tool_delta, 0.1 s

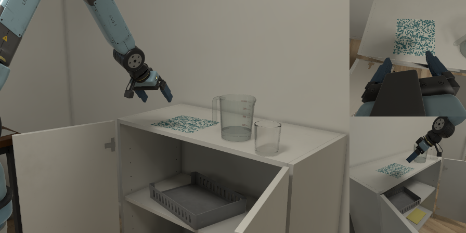R -68 280 1417, 37 73 57, 89 -9 -45, 94. Camera 1205, 0 24 97, 100 1 0

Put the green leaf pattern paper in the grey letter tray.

R503515521493509515500
